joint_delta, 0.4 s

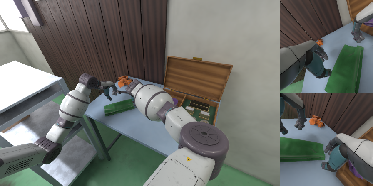R joints 104 18 -94 80 54 -51 54, 856 128 922, 1 9 -100, 93 37 5, 40, tips 21 28 153, 30 88 154, 6 88 154. L joints 53 20 -2 98 19 -85 12, 824 325 932, 8 -7 -99, -99 -10 -7, 41, tips 21 -27 154, 30 -88 155, 6 -89 155. Torso joints 475. Base. Camera 289 -304 1554, 65 45 -61, 52 -85 -8

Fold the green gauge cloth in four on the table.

R495492511516446439616501t500500500i500500500m500500500 L533517500440632529367499t500500500i500500500m500499500 B500500500
